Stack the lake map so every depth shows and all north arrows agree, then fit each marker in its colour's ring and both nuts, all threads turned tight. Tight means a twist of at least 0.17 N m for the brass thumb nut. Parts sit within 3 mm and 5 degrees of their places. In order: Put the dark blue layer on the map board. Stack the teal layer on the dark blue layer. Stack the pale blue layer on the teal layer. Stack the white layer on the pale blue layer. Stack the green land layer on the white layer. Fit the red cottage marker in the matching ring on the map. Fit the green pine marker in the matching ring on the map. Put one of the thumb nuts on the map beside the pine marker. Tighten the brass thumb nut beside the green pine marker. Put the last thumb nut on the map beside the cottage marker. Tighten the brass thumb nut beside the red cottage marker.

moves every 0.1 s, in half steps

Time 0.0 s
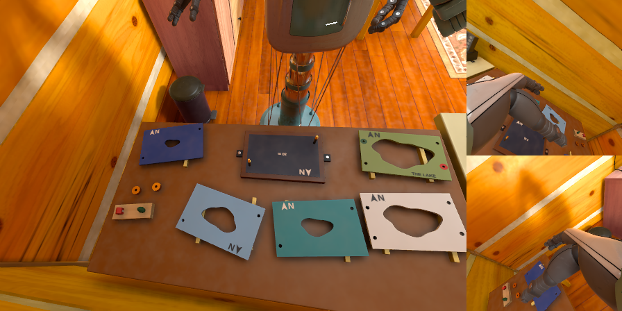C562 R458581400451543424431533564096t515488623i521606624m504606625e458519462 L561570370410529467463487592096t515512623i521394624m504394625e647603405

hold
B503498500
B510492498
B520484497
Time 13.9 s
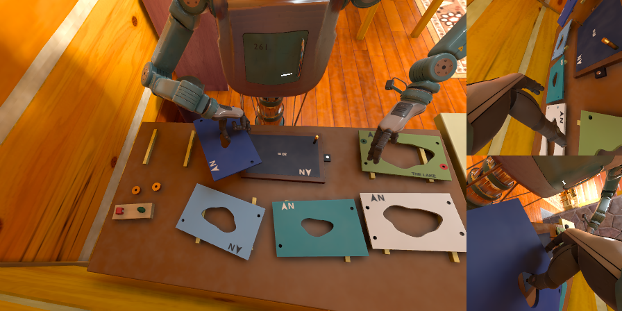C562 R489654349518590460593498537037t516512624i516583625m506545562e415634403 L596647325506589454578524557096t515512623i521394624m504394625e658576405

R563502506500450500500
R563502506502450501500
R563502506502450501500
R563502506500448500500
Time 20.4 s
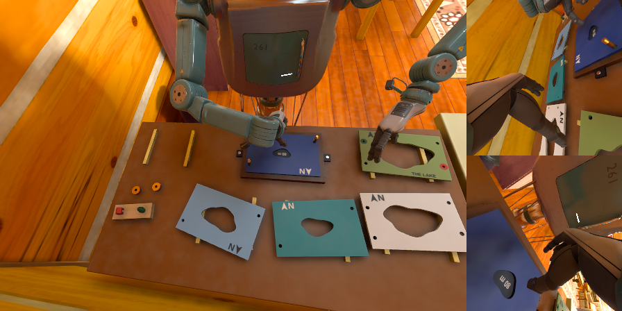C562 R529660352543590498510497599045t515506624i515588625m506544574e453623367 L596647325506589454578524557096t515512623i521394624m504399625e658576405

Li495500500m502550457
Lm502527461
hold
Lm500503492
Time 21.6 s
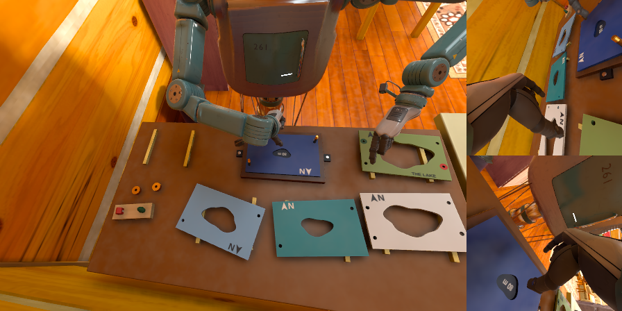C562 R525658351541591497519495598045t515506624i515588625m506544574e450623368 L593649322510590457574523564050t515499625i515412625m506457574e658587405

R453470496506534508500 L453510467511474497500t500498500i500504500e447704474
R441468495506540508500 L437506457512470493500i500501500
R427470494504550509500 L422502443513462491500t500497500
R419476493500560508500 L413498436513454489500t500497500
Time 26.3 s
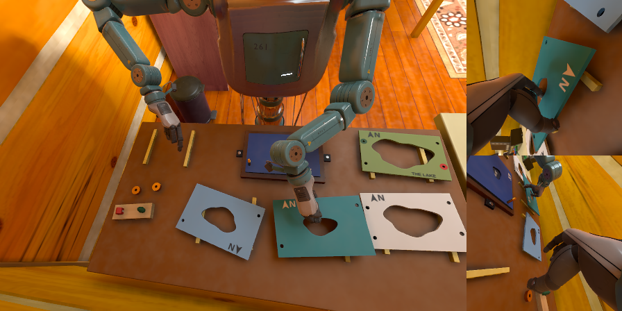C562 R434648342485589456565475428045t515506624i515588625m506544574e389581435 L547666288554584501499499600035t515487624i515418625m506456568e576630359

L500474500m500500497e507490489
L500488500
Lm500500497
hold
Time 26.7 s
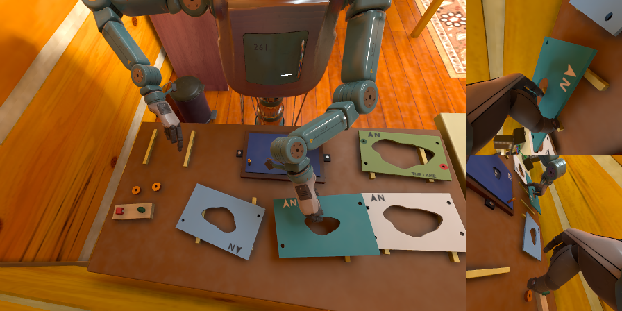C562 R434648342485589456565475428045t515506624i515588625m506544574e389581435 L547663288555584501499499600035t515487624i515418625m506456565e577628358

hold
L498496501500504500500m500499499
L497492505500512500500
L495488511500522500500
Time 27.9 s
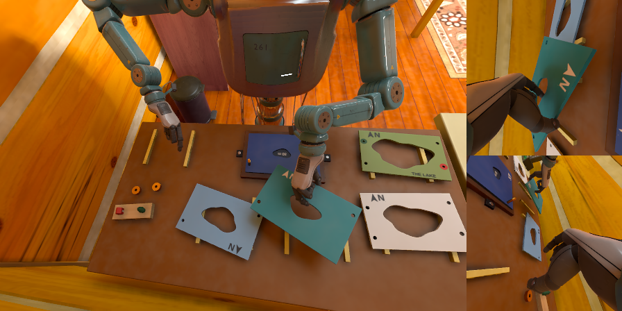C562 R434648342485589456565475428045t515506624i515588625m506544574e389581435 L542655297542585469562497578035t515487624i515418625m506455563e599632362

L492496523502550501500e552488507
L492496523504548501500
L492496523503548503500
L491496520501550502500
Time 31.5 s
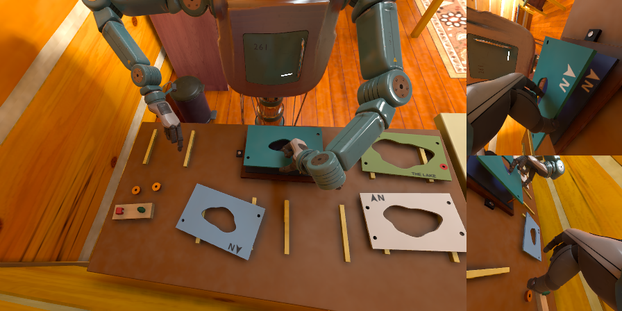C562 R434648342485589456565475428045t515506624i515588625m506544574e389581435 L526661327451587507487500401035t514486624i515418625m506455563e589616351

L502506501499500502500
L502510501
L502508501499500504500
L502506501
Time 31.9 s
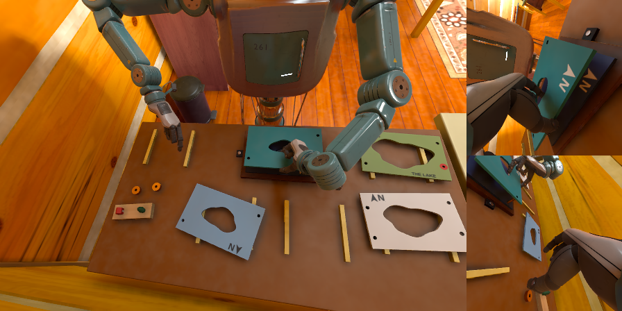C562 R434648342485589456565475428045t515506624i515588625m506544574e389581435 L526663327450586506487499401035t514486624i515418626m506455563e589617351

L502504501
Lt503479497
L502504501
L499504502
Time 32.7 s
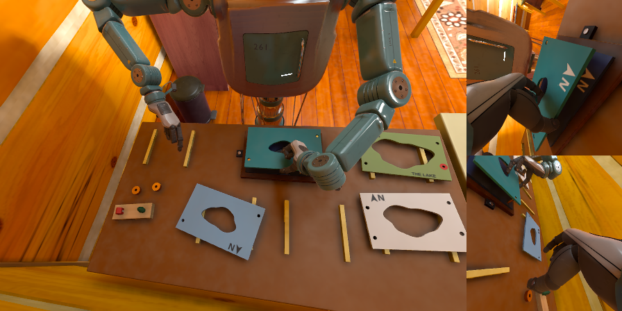C562 R434648342485589456565475428045t515506624i515588625m506544574e389581435 L526665327449586506487499401035t515487624i515418626m506455563e589618352

L500500500
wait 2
L501502498502500499500
L502506499504500499500
L502506499
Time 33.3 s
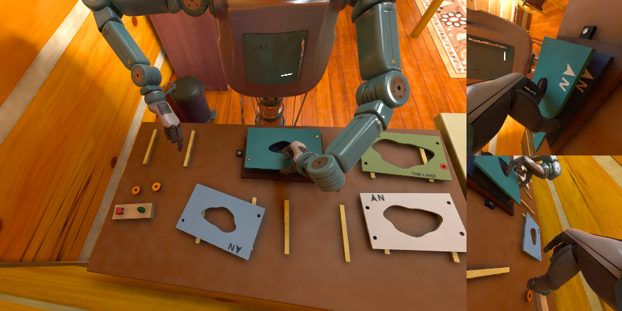C562 R434647342485589456565475428045t515506624i515588625m506544574e389581435 L526665327450586507487500401035t515487624i515418626m506455563e588618351

L502506501
L499504502
L499506502
L498506499
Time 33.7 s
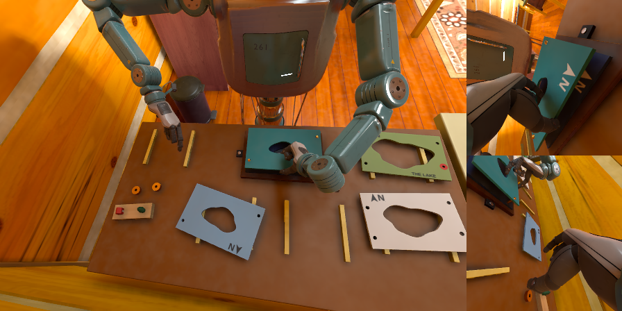C562 R434648342485589456565475428045t515506624i515588625m506544574e389581435 L526667327450586508487501401035t515487624i515418626m506455563e588619352

L498506499
L500508500
L502514501
L500518500
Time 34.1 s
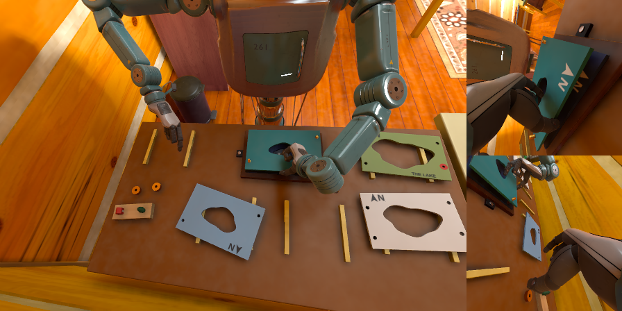C562 R434648342485589456565475428045t515506624i515588625m506544574e389581435 L526669327450586508487501401035t515487624i515418626m506455563e588619352

L500518500
L500516500
L500514500
L500510500
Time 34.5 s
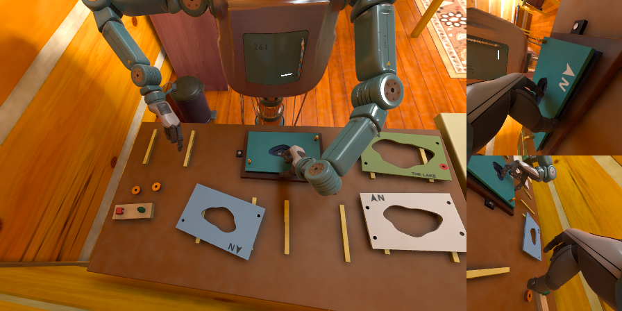C562 R434648342485589456565475428045t515506624i515588625m506544574e389581435 L526672327450586508487501401035t515487624i515418626m506455563e586620352

hold
hold
L500500500t501484498i502517498
L501500502t500494500i500506500
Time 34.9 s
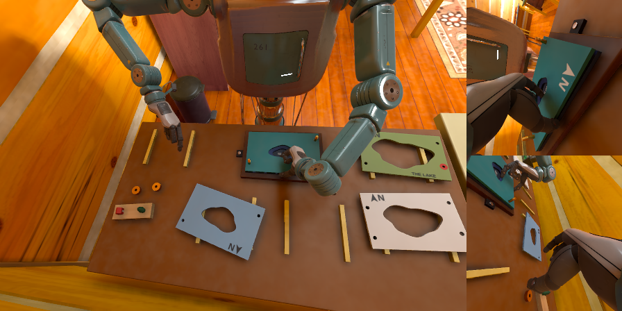C562 R434648342485589456565475428045t515506624i515588625m506544574e389581435 L526673327450586508487501401035t515487624i515418626m506455563e586620352

Lt500501500i500499500
L501498502t500501500i500498500
L499490502t500501500i500498500e509492498
L499476502t500501500i500497500
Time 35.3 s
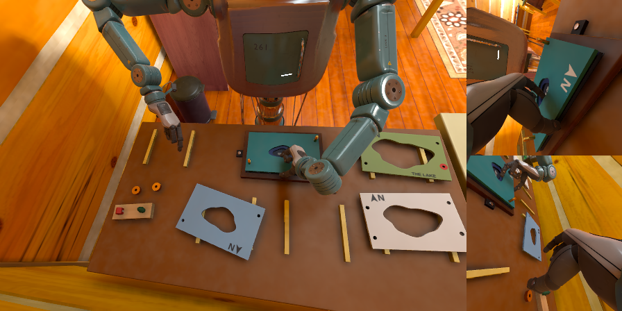C562 R434648342485589456565475428045t515506624i515588625m506544574e389581435 L526671327450586508487501401040t515490625i515416626m506455563e587620352

L500456500t500502500i500497500
L500442500t500503500i500499500m500501503
L500448500m500501507
L500466500m500502507
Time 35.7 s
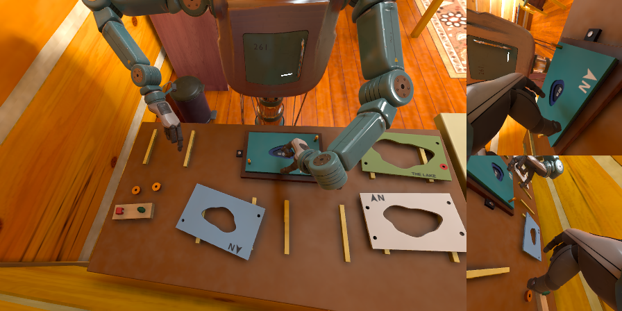C562 R434648342485589456565475428045t515506624i515588625m506544574e389581435 L526661327450586508487501401042t516493625i515414626m506457568e590617351

L500484500m500500506
Lm500500505
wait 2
Ri500501500
Rt500496501i499505501
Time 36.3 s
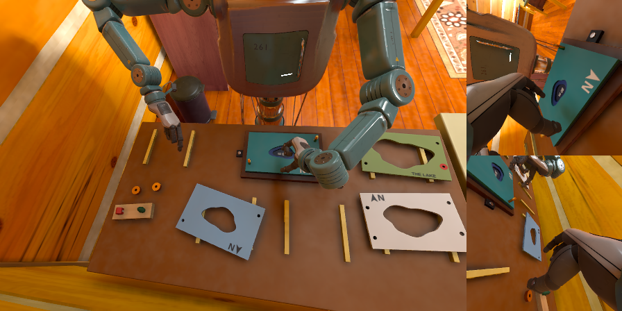C562 R434648342485589456565475428045t515506624i515588625m506544574e389581435 L526660327450586508487501401042t515493625i515414626m506457574e590616351

Rt500489501i499512500
Rt500485500i500515499
Rt501487498i501511498
hold
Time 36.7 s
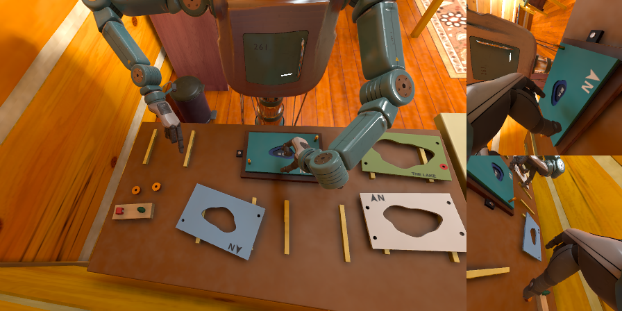C562 R434648342485589456565475428068t515491624i515604624m506544574e389581435 L526660327450586508487501401042t515493625i515414626m506457574e590616351

hold
hold
hold
R503502495501504496500t500510501i500495501 L504496501500496500500
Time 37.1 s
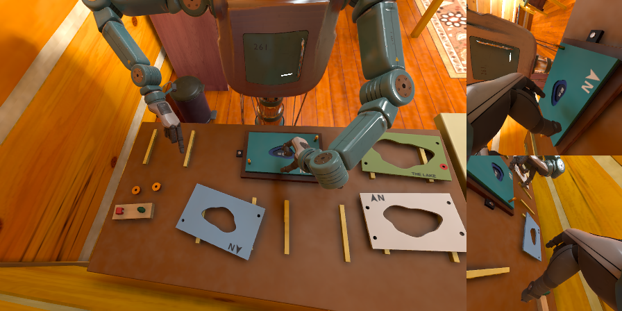C562 R434648342485589456565475428071t516488623i516605624m506544574e389581435 L526660327450586508487501401042t515493625i515414626m506457574e590616351

R509504488500508492500t500515501i500490501 L508492500502492499500
R521508476502512484500t500515498i500488501 L518484501505484495500
R531510467504516476500t499512492i499487494 L527476499506476491500
R546508452506524469500t500512485i500487488 L537470499507464487500
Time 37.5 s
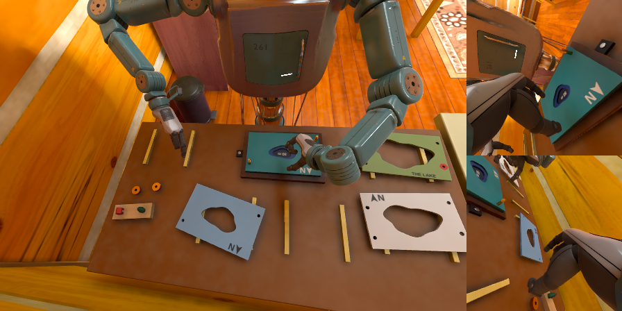C562 R439649336493591459553469421043t515508619i515587622m506544574e389589431 L531656327453588504501505400042t515493625i515414626m506457574e595616351

R554504442508532461500t500508490i500490490 L545466501508456486500
R563500432510538453500t500504500i500495498m500500499e529602437 L555470502504446485500e587494525
R570496423513542450500t500501497i500500497m500500501 L560476501500440485500e597492533
R574496420517542451500t500503496i500501502m500500501 L561486503495436486500e598492544
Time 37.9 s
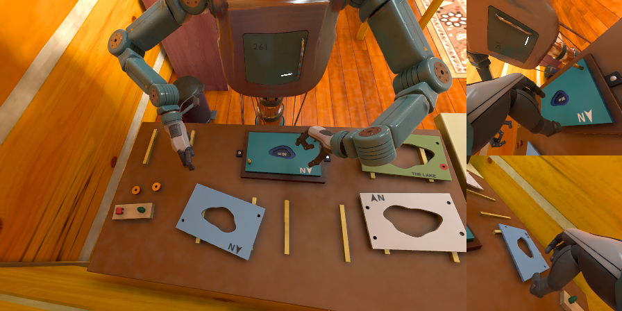C562 R454649321515593467517464408033t516514612i515581614m506544574e395610419 L543650327465593488542504409042t515493625i515414626m506457574e613615356

R572500422521542452500t500508494i500496503m500500498 L561492503491436487500
R570508421525542453500t500511496i501489503m500500497 L561494503486434490500
R571518423526540455500t501510497i502487500m500500497 L559496503485434494500
R565540432525536461500t500493501i500504494m500500502 L562496501487436501500
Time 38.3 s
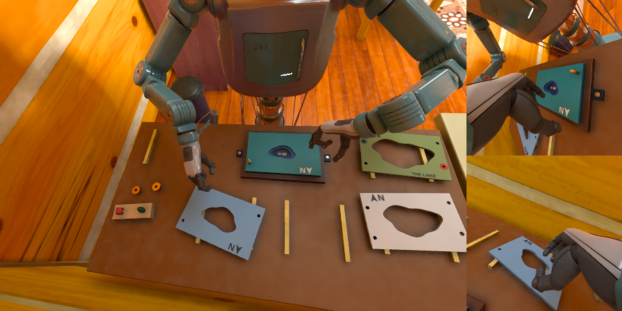C562 R468651307536590475483480404019t516524607i516572618m506544572e411628400 L555649326481593467575493435042t515493625i515414626m506457574e633613369

R554564444523530467500i499511494 L564496500490436506500
R537576460517522475500i499509494 L568498501495434511500
R525572474510514484500i500502496e543526486 L568500499502434517500
R515556483506508491500i500499498e527516492 L568500499505436520500
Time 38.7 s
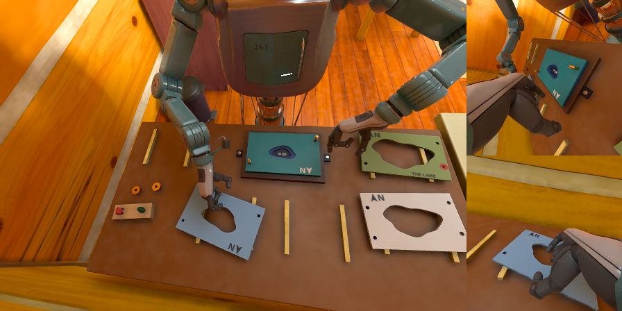C562 R478666297550585480464499407033t516514609i516580610m506544574e425636393 L571649326493590458599500484042t515493625i515414626m506457574e648607386

R509536490503506495500e517510496 L569500497505436522500
R503518497 L569500497505436522500
L569500497503438519500
L563498496499442518500
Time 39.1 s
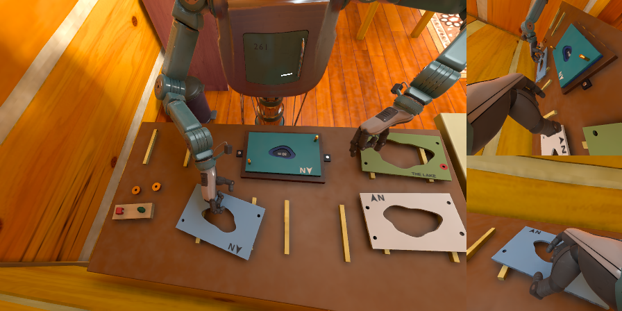C562 R479670296551584480462501407033t516514609i516580609m506544574e427637392 L586649325500591458595514529042t515493625i515414626m506457574e657593400

L554496498496448515500
L543496501495458511500
L533496500494466509500
L523496500494476507500
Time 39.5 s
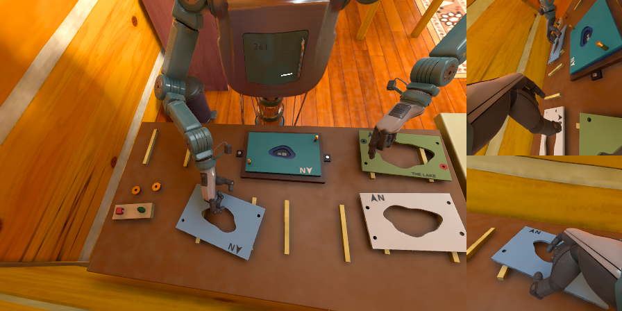C562 R479670296550584480462501407033t516514609i516580609m506544574e427637392 L595648325505589455581523554042t515493625i515414626m506457574e659582406

L515496500495486503500
L507498498498494501500
hold
hold
hold
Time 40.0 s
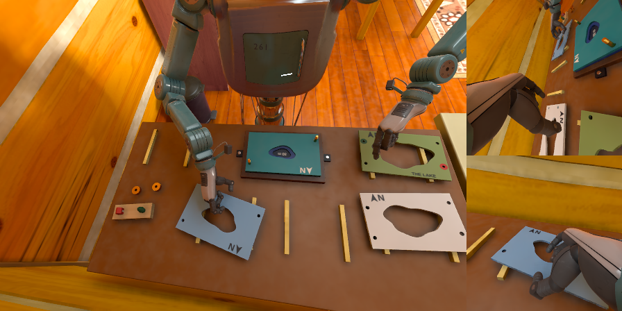C562 R479670296550584480462501407033t516514609i516580609m506544574e427637392 L596647325506589454578524557042t515493625i515414626m506457574e659581407

R500512500
R500524500
R500534500
R500538500
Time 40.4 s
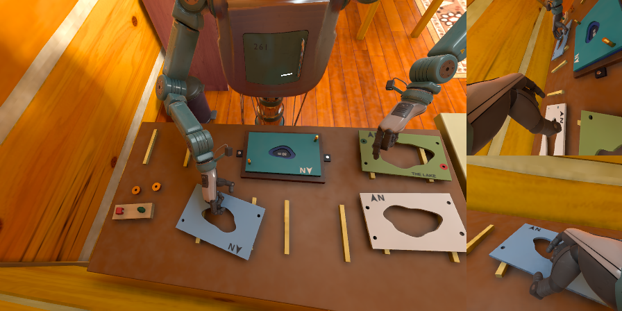C562 R479674296550584480462501407033t516514609i516580609m506544574e428638393 L596647325506589454578524557042t515493625i515414626m506457574e659581407

R500534500500498500500
R500524500
R500512500
hold
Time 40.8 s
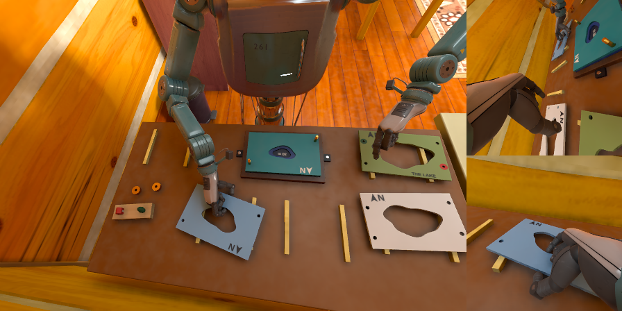C562 R479679296550584480463500407033t516514609i516580609m506544574e429639394 L596647325506589454578524557042t515493625i515414626m506457574e659581407

hold
R499500502
R499490502
R498474499
R499460498
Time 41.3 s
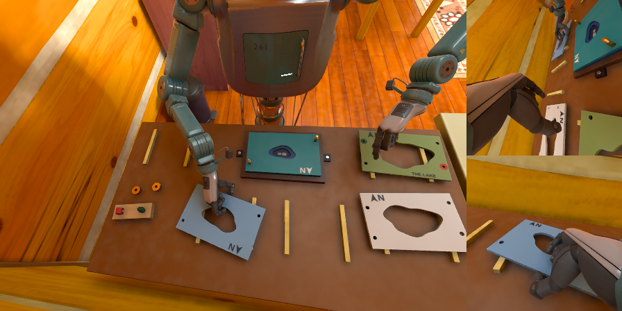C562 R478676296550584480463500407033t516514609i516580609m506544574e429639394 L596647325506589454578524557042t515493625i515414626m506457574e659581407

R500464500
R502476501
R500488500
hold
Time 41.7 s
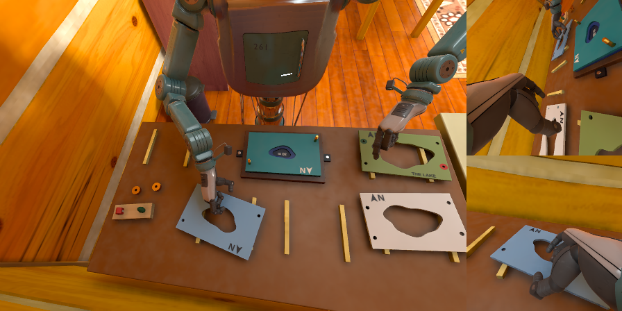C562 R479671296550584480463501407033t516514609i516580609m506544574e428638393 L596647325506589454578524557042t515493625i515414626m506457574e659581407

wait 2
Li500499500
Lt500504500i500494500
Lt500511500i500487500
Lt500517499i501484499
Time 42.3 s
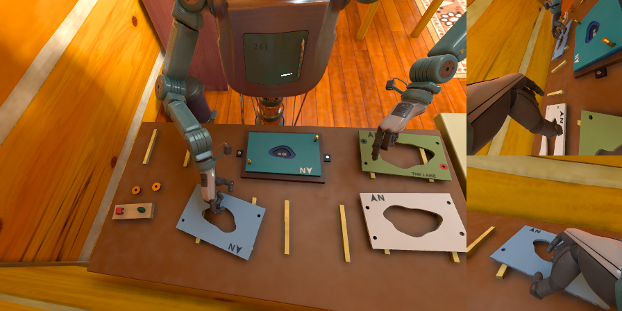C562 R479671296550584480463501407033t516514609i516580609m506544574e428637393 L596647325506589454578524557055t515500625i515404626m506457574e659581407

Lt500515498i501487498
hold
Li500498499
hold
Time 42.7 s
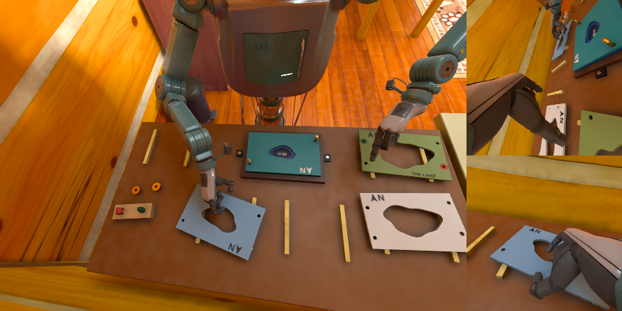C562 R479671296550584480463501407033t516514609i516580609m506544574e428637393 L596647325506589454578524557070t515512623i516396624m506457574e659581407

hold
hold
hold
R497490503499500502500 L488502497502498501500t500494501i500501500
R494478509497496505500 L475504493t500487501i500506500
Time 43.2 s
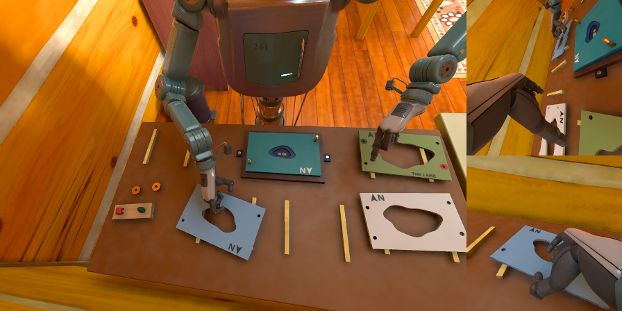C562 R478670297550584480463500407033t516514609i516580609m506544574e427637393 L596648325506589455578524558067t515511623i516400626m506457574e659582407

R486458515494492509500 L451508489503496505500t500485500i500510500
R477440523488488513500 L430510484506492508500t500486494i500508499
R466426537484482521500e439464521 L409508476505490512500t500487487i500509491
R454426548480476528500e425452534 L399506474503490513500t500489485i500511484e459604436
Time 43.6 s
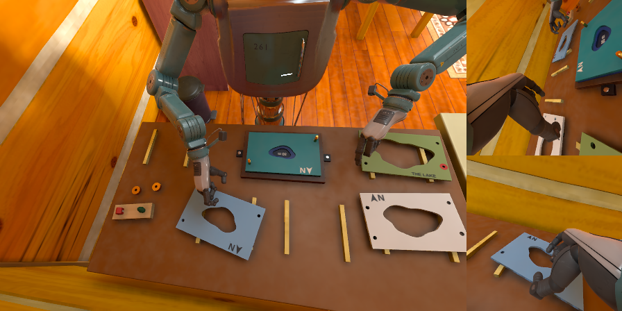C562 R473658301543587477472489405033t516514609i516580609m506544574e419633396 L582649321503591458574526562041t516491618i516413624m506457574e656598398

R443440562476468535500 L395502473500492516500t500493494i499507493
R434460572475462541500 L395500475499492520500t499495499i500507496m500500498
R430480579476458545500 L396498477496492524500t500499497i500501495m500499500
R428492578477456550500 L397496475496492524500t500498498i500501499
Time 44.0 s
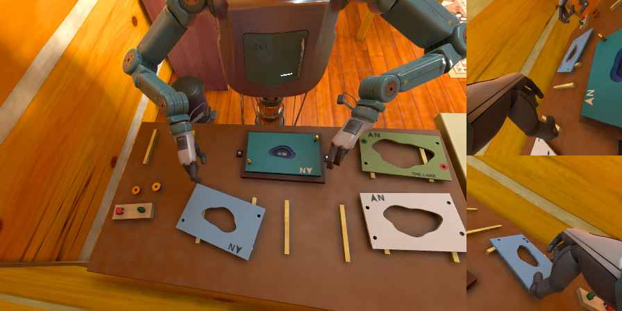C562 R459649316523592469503468405033t516514609i516580609m506544574e401620410 L559650316493590458565536566029t515483610i516423613m506457573e643618386

R428500578481456551500 L397496475499492520500t500494498i500504500m500500498
R428504578483458549500 L395496475502490517500t500501500i500499500m500500501
R434504572488462546500 L394498472507490512500t500498499i500503497m500500499
R442502565491466543500 L394500472513490507500t501494498i501506496m500500497e390532438
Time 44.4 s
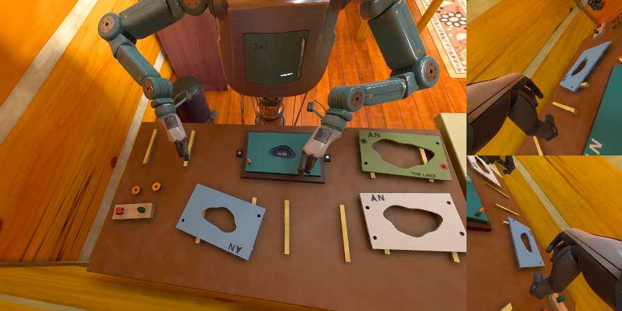C562 R444649332499592461544465417033t516514609i516580609m506544574e390598427 L537649311485590459556542572027t516482609i516424611m506456573e623633376

R452496551495472536500 L392500470520490501500t500503500i500497500m500500501
R463492540497478528500 L392500470524488494500t501499498i501501496m500500501
R474492528499486518500 L392502472527488491500t500506499i500495498m500500503
R483496518499492510500 L392502472527488491500
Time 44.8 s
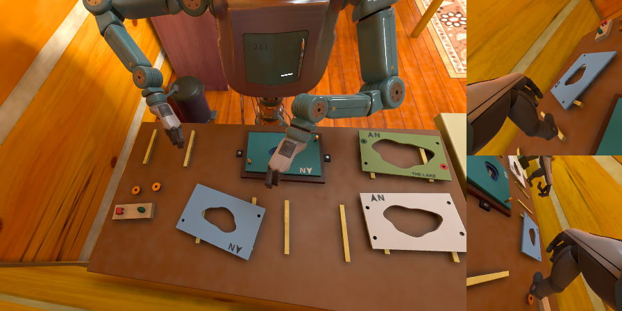C562 R436648340487589456562473427033t516514609i516580609m506544574e389583434 L517650305489595471550530581024t516480607i516425608m506456573e596633363

R492498508 L392510472527488491500
R498500501499500502500 L394520472525488490500e369452472
L399538476522488493500e386440479
L409552478517488496500e401434485
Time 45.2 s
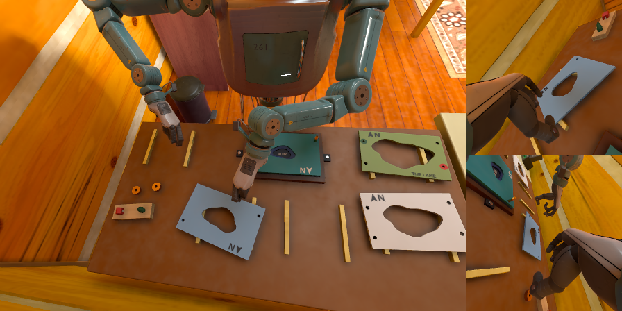C562 R434648342485588456565475428033t516514609i516580609m506544574e389581435 L492654300499600492543507590030t516484607i516422608m506456574e568623356

L427562479513490499500e414444496
L443562481508494500500e423456509
L462550488504496501500e443472514
L479532493e464484511
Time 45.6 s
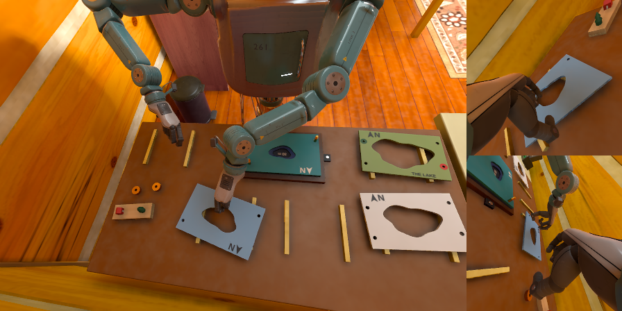C562 R434648342485588456565475428033t516514609i516580609m506544574e389581435 L479666297501600500538500592030t516484607i516422608m506456574e551613357

L493516496499498502500
L499504498
R500500500
hold
L500504500
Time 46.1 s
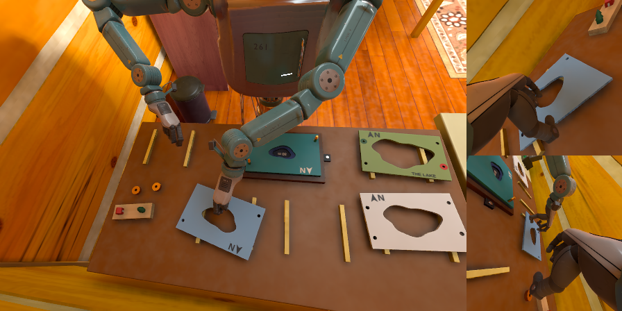C562 R434648342485588456565475428033t516514609i516580609m506544574e389581435 L478668297500600500538500593030t516484607i516422608m506456574e549612358

L500514500
L498526499e495496503
L498538499e488494505
L501544498499500502500e483500510
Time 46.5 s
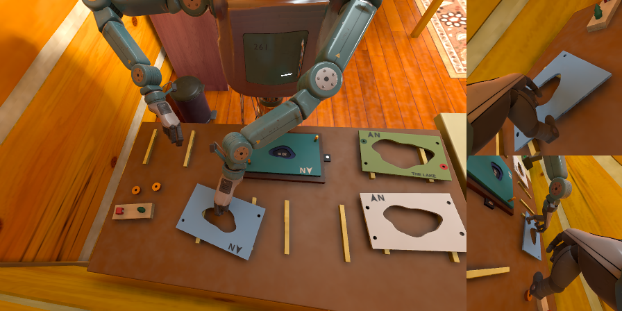C562 R434648342485588456565475428033t516514609i516580609m506544574e389581435 L478673296500600499538500593030t516484607i516422608m506456574e547612359

L500538500e484506514
L500526500e484506512
L499514502e490502506
Le498502499
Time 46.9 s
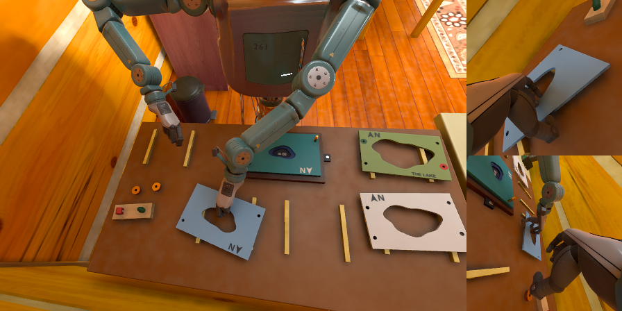C562 R434647342485588456565475428033t516514609i516580609m506544574e389581435 L478679297499600500538501593030t516484607i516422608m506456574e544613361

hold
L500500500
Lt500498500i500503500
Lt500495500i500505500
